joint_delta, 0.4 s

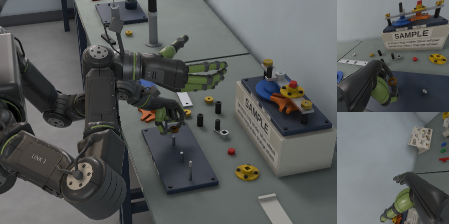R joints 102 61 -69 137 -147 93 -5, 489 -226 482, 90 44 4, 43 -88 -21, 96, tips 15 -12 123, 21 106 124, 4 106 125, -13 107 122, -28 104 102. L joints 26 13 -34 114 -2 -93 73, 515 86 64, 24 -32 -92, -86 -51 -4, 13, tips 17 -27 107, 17 -65 108, 6 -45 63, -10 -43 56, -22 -42 51. Torso joints 410. Base. Camera 143 -1241 1027, 22 81 -54, 96 -26 -1

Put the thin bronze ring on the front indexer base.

R500500500500499500500500 L494504489497503511510497t499499499i501504498m500501503r500501503l501501502 B500500500
